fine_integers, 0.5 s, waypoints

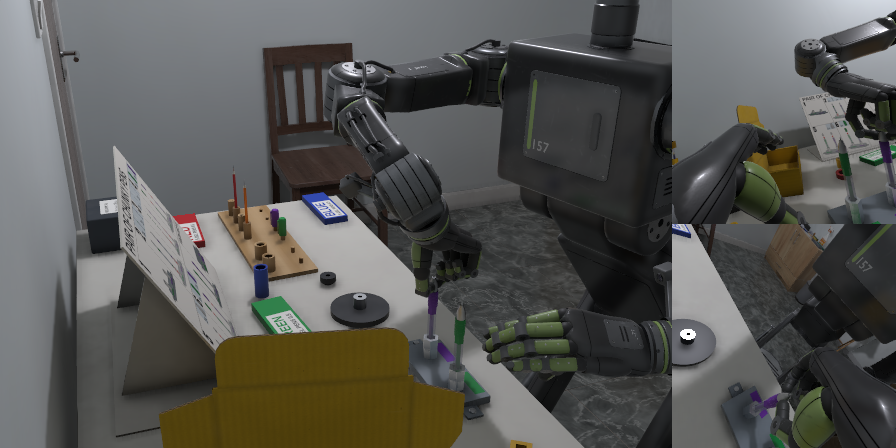R 375 22 120, 0 0 -100, -96 -29 0, 1, tips 18 34 105, 18 57 107, 7 43 72, -10 40 64, -21 39 58. L 397 201 122, 42 -67 -61, -74 14 -66, 96, tips 15 12 123, 21 -106 124, 4 -106 125, -13 -107 122, -28 -104 102. Base. Camera 967 656 600, -51 -76 -40, -83 56 -1
37460,2206,12018,25175,-18743,13,109,1764,3416,10545,1849,5707,10737,662,4343,7212,-971,4044,6418,-2101,3939,5800,39669,20120,12190,15250,-23556,13765,9600,1502,1197,12309,2111,-10565,12424,396,-10619,12530,-1256,-10689,12154,-2815,-10437,10222,0,0,0

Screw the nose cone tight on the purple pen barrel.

37852,2105,11983,14640,-27815,-36,0,1864,4316,10145,2049,4807,10337,665,4349,6643,-956,4011,5843,-2051,3940,5343,39699,20107,12164,15284,-23532,13762,9600,1500,1195,12310,2112,-10562,12425,396,-10616,12531,-1257,-10692,12153,-2816,-10435,10223,-16,-38,-3
